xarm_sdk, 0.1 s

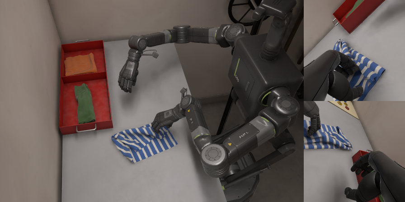R 540 -214 118, 8 12 -99, 55 82 14, 40, tips 15 19 124, 21 74 126, 4 75 126, -13 75 122, -28 76 109. L 427 -2 38, 6 -1 -100, -98 18 -6, 37, tips 14 -20 124, 22 -73 127, 3 -72 126, -13 -70 122, -28 -73 109. Base. Camera 647 752 1234, -13 -60 -79, -98 21 0
right.set_servo_cartesian([540.4, -214.2, 117.9, 171.9, -0.1, 146.1])
right.set_gripper_position(355)
right.move_thumb(15.1, 19.3, 124.2)
right.move_index(21.4, 74.3, 125.6)
right.move_middle(4.4, 74.6, 125.8)
right.move_ring(-12.6, 74.6, 121.6)
right.move_little(-27.6, 76.4, 109.1)
left.set_servo_cartesian([427.0, -1.7, 38.4, -176.6, 0.1, -100.3])
left.set_gripper_position(326)
left.move_thumb(13.8, -20.4, 123.5)
left.move_index(22.2, -72.7, 126.7)
left.move_middle(2.9, -71.9, 126.0)
left.move_ring(-12.7, -69.9, 121.7)
left.move_little(-27.8, -73.2, 109.1)
base.move(0.0, 0.0, 0.0)

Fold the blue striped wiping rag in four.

right.set_servo_cartesian([540.5, -214.2, 117.8, 171.9, -0.1, 146.1])
right.move_thumb(15.1, 19.0, 124.2)
right.move_index(21.2, 74.9, 125.7)
right.move_little(-27.3, 76.6, 109.6)
left.set_servo_cartesian([427.6, -2.6, 36.4, -176.9, 0.2, -100.3])
left.move_thumb(13.7, -20.0, 123.3)
left.move_index(21.8, -72.5, 125.8)
left.move_middle(3.0, -72.6, 126.1)
left.move_ring(-12.7, -71.8, 121.7)
left.move_little(-27.7, -74.7, 108.7)
base.move(0.1, 0.0, 0.0)
